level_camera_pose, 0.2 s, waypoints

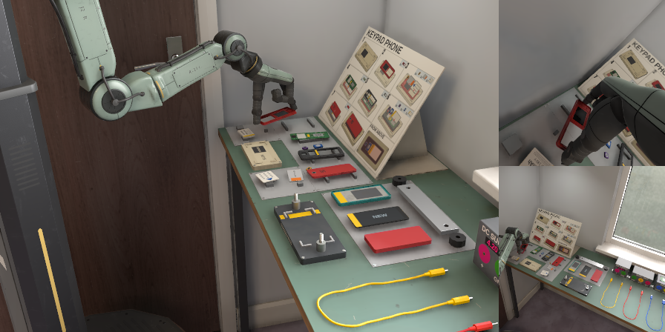R 52 601 1525, 10 99 3, 85 -10 52, 75, tips 19 -9 148, 19 116 151, 8 53 80, -13 50 71. Camera 667, -2 45 89, 100 4 0
R513650631510599503585490552075t500500500i500500500m500500500r500500500

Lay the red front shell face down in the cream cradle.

R512650627508600504576491564060t500504502i500496501
